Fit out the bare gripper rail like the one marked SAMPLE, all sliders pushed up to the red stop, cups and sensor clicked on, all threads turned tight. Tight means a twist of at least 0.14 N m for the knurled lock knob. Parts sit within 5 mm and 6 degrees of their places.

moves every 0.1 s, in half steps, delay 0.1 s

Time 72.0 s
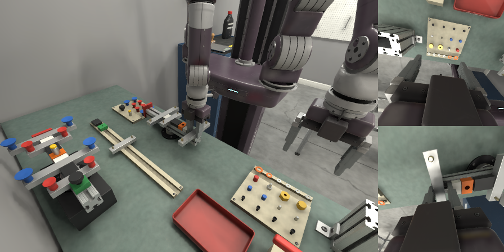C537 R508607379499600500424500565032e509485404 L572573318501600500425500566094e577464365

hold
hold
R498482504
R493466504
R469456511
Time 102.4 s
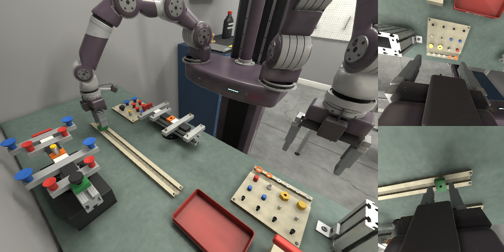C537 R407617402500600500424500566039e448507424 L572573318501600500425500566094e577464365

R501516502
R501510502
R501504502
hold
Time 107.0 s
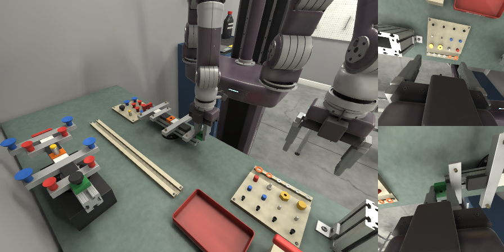C537 R514607373500600500424500565027e513486403 L572573318501600500425500566094e577464365

R495502503
hold
R496502500
hold
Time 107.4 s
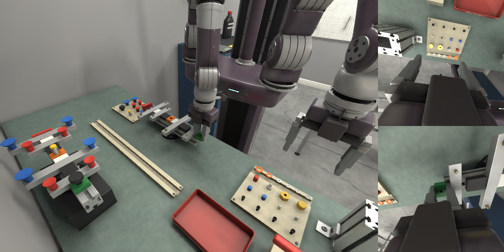C537 R514607373499600500424499565027e513486403 L572573318501600500425500566094e577464365

R496500500
R495500503
R495500508
R492500510
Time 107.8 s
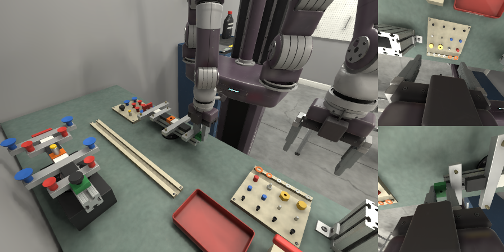C537 R513607374499600500424499565027e513486403 L573573318501600500425500566094e577464365

R490500511
R492500510
R492500510
R492500510
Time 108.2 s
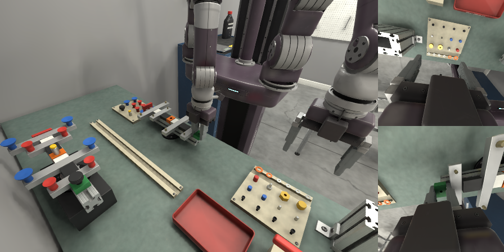C537 R512607375499600500424500565027e512485403 L572573318501600500425500566094e577464365

R490500511
R490500511
R490500511
R490500511
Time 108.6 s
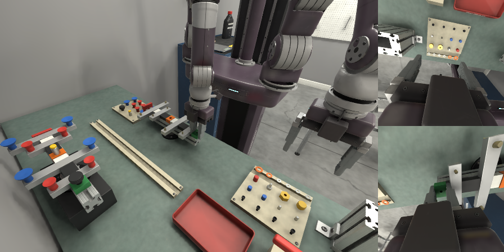C537 R510607377500600500424500565027e510485404 L572573318501600500425500566094e577464365

R490500511500500500510
R493500509
hold
hold
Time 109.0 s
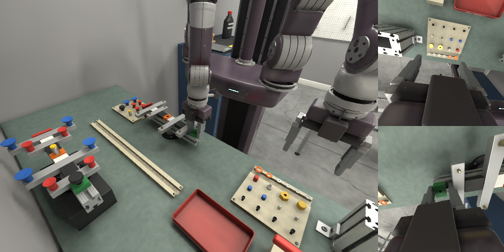C537 R509607378500600500424500565037e509485404 L572573318501600500425500566094e577464365

hold
hold
R499498503
hold
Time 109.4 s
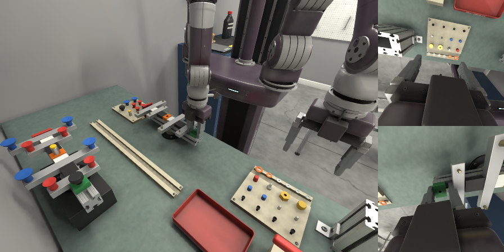C537 R508607378500600500424500565037e510485404 L572573318501600500425500566094e577464365

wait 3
R503482501
R507464496
R523454484
R539462472
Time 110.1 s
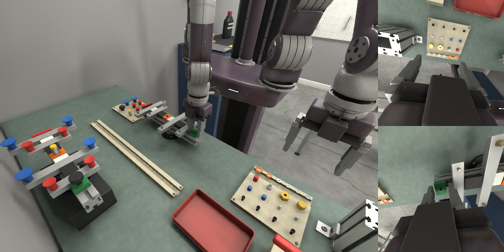C537 R510602377500600500424500566037e511481407 L572573318501600500425500566094e577464365

R540496469
R531532477
R515542486
R505534497
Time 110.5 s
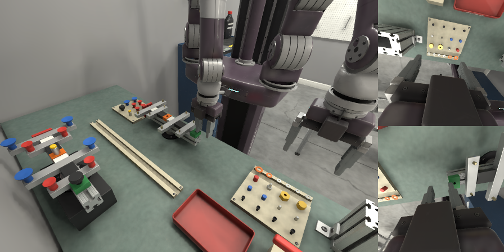C537 R517603371499600500424499565037e515485403 L573573318501600500425500566094e577464365

R499522503
R499506503
hold
hold
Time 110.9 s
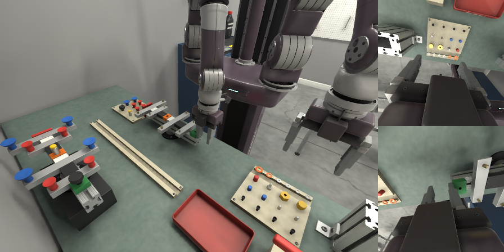C537 R517607370499600500424500565037e515487402 L572573318501600500425500566094e577464365

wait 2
R496498505
R493498509
R492498510
R492498510
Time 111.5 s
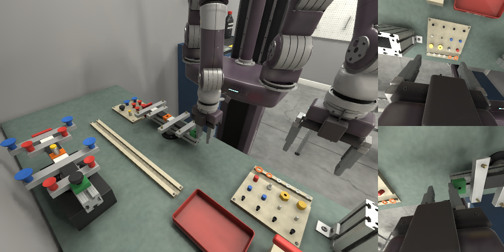C537 R516607371500600500424500565037e515487402 L572573318501600500425500566094e577464365

R493498509
R493498509
R492500510
R492500510
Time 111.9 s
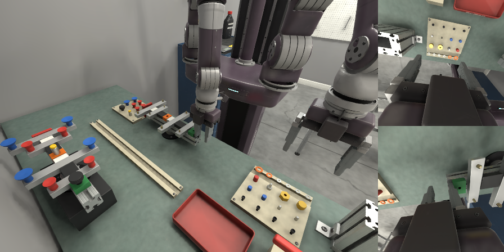C537 R515607373500600500424500565037e514486403 L572573318501600500425500566094e577464365

R492498510
R492498510
R492500510
R492500510
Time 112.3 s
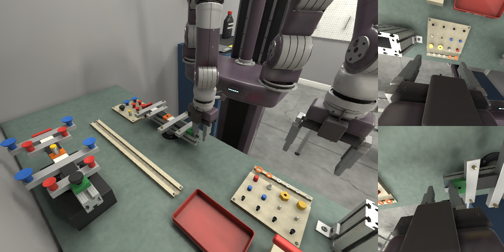C537 R513607374500600500424500565037e513486403 L572573318501600500425500566094e577464365

R492498510
R490498511
R490498511
R492498510
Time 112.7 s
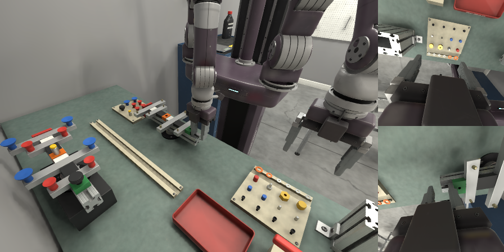C537 R512607376500600500424500565036e511485404 L572573318501600500425500566094e577464365

R492498510
R490500511
hold
R499498503
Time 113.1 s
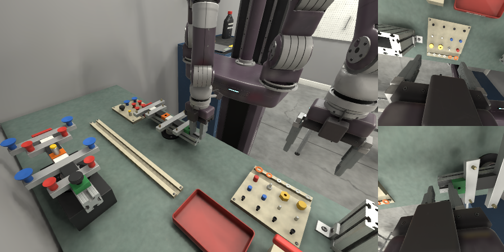C537 R511607376500600499424501565035e511485404 L573573318500600500425500566094e577464365

hold
hold
hold
hold
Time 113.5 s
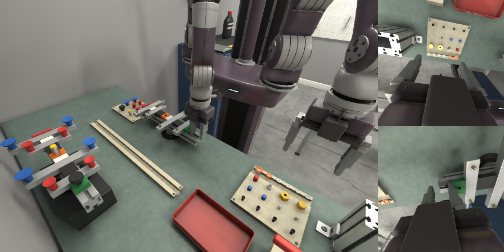C537 R511607376500600499424500566036e511485404 L572573318501600500425500566094e577464365

hold
R499488503
R501474502
R501456502
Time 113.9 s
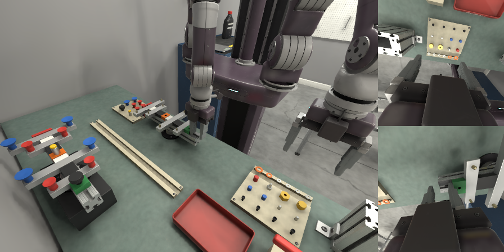C537 R511606376500600500424500566036e511483405 L572573318501600500425500566094e577464365

R502448503
R501456502
R501472502
R499488503
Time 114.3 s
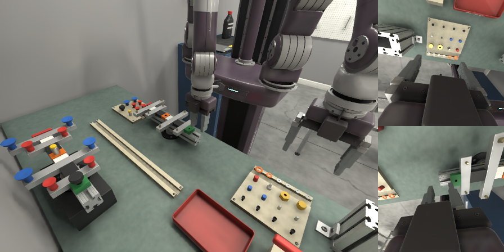C537 R511596376500600500424500565037e511478410 L572573318501600500425500566094e577464365

hold
hold
hold
hold
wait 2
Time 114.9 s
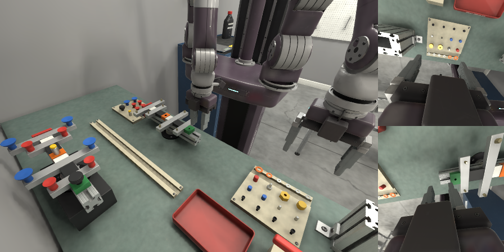C537 R511596376499600500424500565037e511477410 L572573318501600500425500566094e577464365

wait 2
B496500500
B484501501
B468503501
B455504501
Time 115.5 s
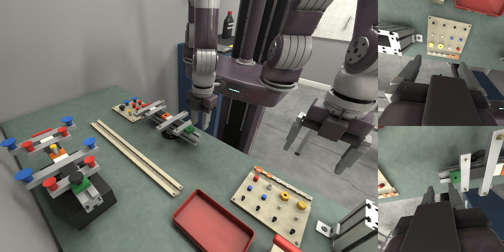C537 R515596379500600501424500565037e516477415 L576574322501600501425500566094e582464370

B448505501
B449505502
B455504502
B469502501
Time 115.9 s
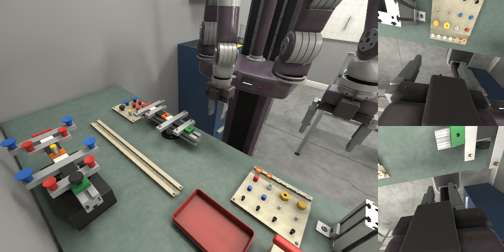C537 R533595395499600500424500565037e532477429 L594573338500600500425500566094e598464384

B486501500
R491502496
hold
hold
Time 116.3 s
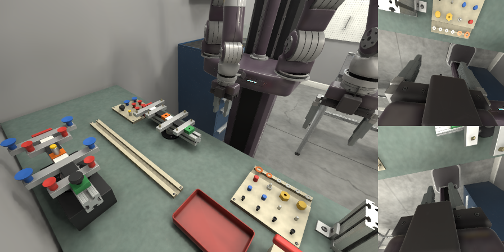C537 R534596397500600500424500565037e534477432 L595573339501600500425500566094e600464386

hold
hold
hold
hold
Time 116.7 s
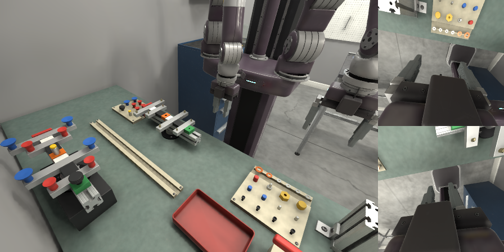C537 R535595397499600500424500565037e534477432 L596573340501600500425500566094e601464387

hold
R488490507500500500506
R475482517
R451474531
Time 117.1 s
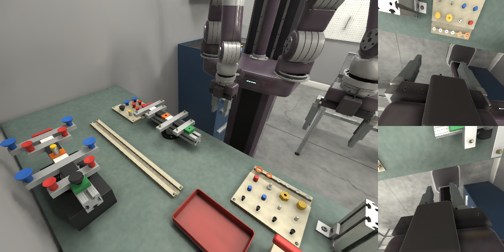C537 R532594398499600500424500565043e533476433 L596573340501600500425500566094e601464386

R430470542
R415472549
R408478553
R407486555
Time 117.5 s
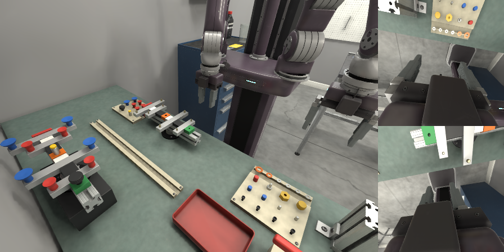C537 R515588408500600499424500565043e524470442 L596573340501600500425500566094e601464386

R407492555
R406498554
R406502554
R407506555
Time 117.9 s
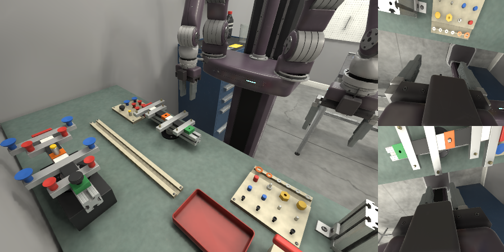C537 R496588419500600500424501565043e514469448 L596573340501600500425500566094e601464386

R407512555
R406518554
R408522553
R410528552
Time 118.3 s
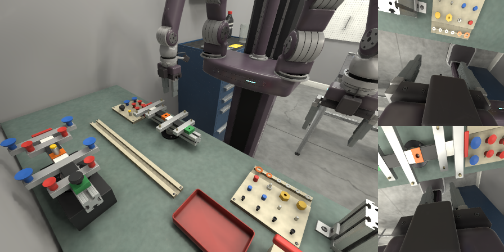C537 R476591430501600500424501565043e501473452 L596573340501600500425500566094e601464386

R411536551
R417546547
R424556545
R443560534
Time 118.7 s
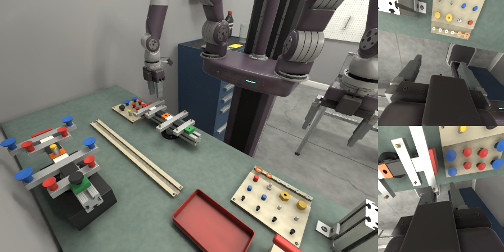C537 R459601440501600500424501565043e487481455 L596573340501600500425500566094e601464386

R462558523
R482546513
R494530506
R499514503
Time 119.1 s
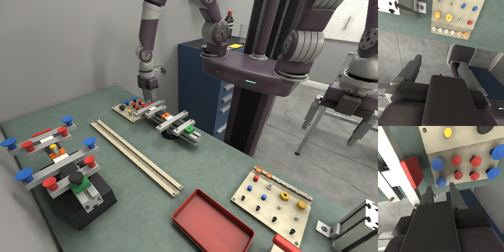C537 R454611443500600500424500565043e480490455 L596573340501600500425500566094e601464387

hold
hold
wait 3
R502498499
hold
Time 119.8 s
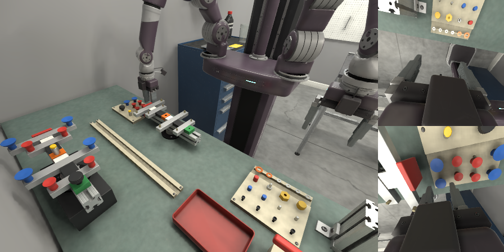C537 R454612443500600500424500565043e479490455 L596573340501600500425500566094e601464387

hold
hold
R501512502
R503524501
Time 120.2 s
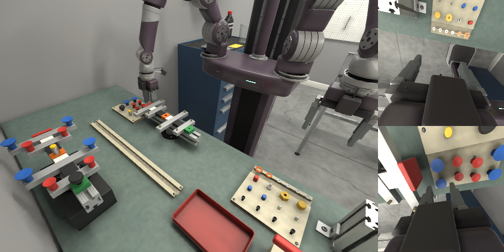C537 R454612443500600500424499565043e479491454 L596573340501600500425500566094e601464387

R503530501
R501530502
R501524502
R501518502
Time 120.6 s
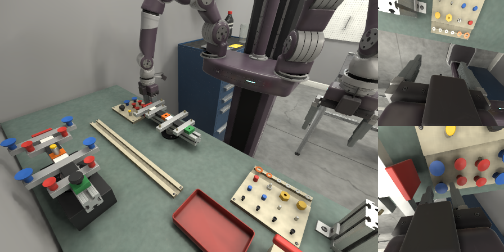C537 R454619443500600500424500565043e476496453 L596573340501600500425500566094e601464387

R501510502
R501506502
hold
hold
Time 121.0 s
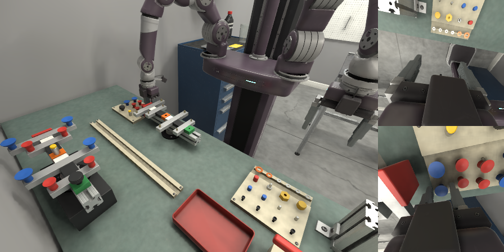C537 R454621443500600500424500565043e476498453 L596573340501600500425500566094e601464387

R500498500500500500460
R500498500500500500460
R501498502500500500466
hold
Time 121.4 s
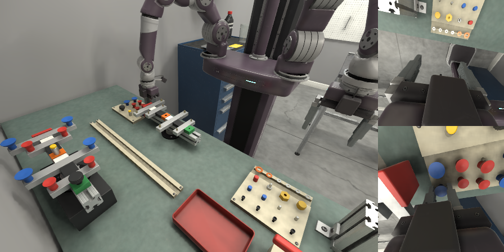C537 R454621443500600500424500565029e476498453 L596573340501600500425500566094e601464387

hold
hold
R503482501
R503462501
R510434497
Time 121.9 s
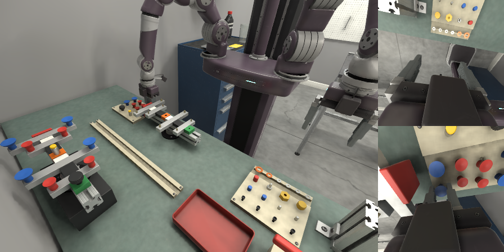C537 R454617443499600500424499565029e477494454 L596573340501600500425500566094e601464387

R519412489
R537406476
R554414465
R570430454
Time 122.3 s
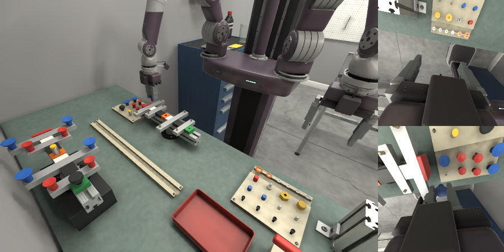C537 R461599438499600500424499565029e490480454 L596573340501600500425500566094e601464387

R579446446
R586460442
R590472439
R594486439
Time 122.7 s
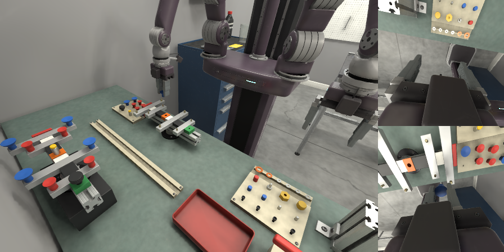C537 R478590426498600501424498565029e504472450 L596573340501600500425500566094e600464386

R592498440
R581508445
R567518456
R545520471
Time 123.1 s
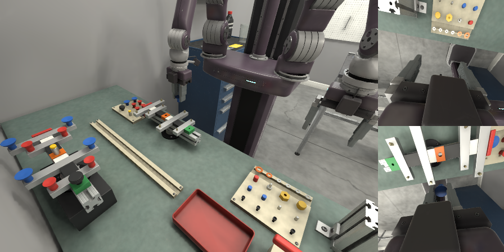C537 R495591414499600501424498565029e512473443 L596573340501600500425500566094e600464387

R527516484
R512508493
R504502500
hold
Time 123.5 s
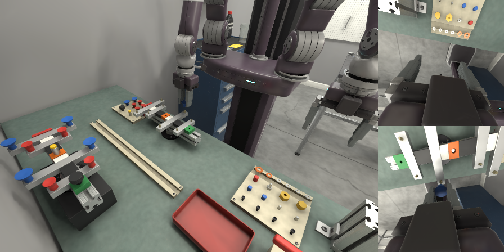C537 R498593411500600500424499565029e513475440 L596573340501600500425500566094e601464386

hold
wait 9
R499508503
R498516501502500499500
R498522501
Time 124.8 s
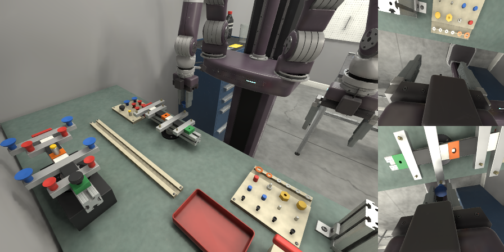C537 R498595411500600501424499565029e513476439 L596573340501600500425500566094e601464387

R499522503
R500518504
R501512502
R501506502
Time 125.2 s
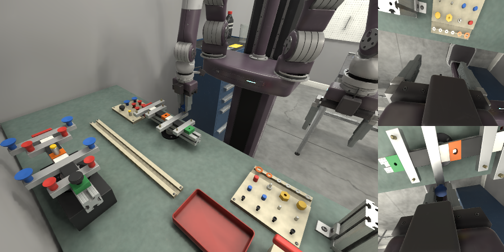C537 R498600411500600501424499565029e511479437 L596573340501600500425500566094e601464387

hold
hold
R499504503
R499510503
R501514502
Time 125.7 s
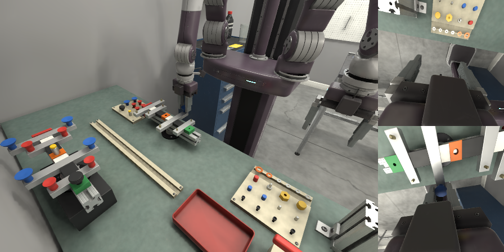C537 R498601411500600501424499565029e511480436 L596573340501600500425500566094e601464386

R501514502
R501518502
R499520503
R499520503
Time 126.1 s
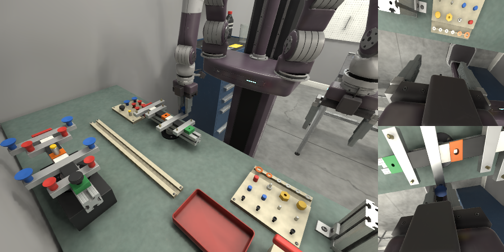C537 R498601411499600501424499565029e511480435 L596573340500600500425500566094e600464386

R499518503
R499510503
R499502503
R499496503
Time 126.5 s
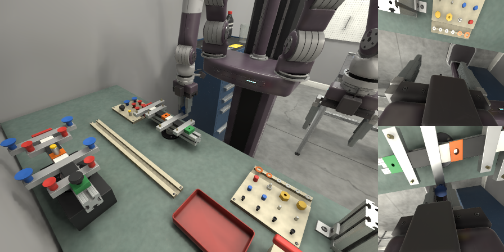C537 R498601411500600501424499565029e511480436 L596573340501600500425500566094e601464386

R499494503
R501494502
hold
hold
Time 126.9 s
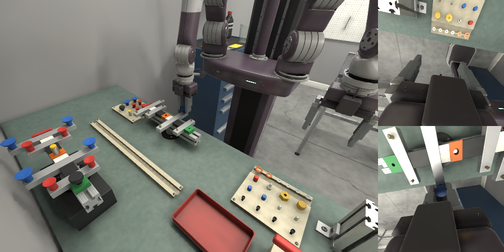C537 R498601411500600502424499565029e511480436 L596573340501600500425500566094e601464387

hold
R499496503498500501510
hold
hold
hold
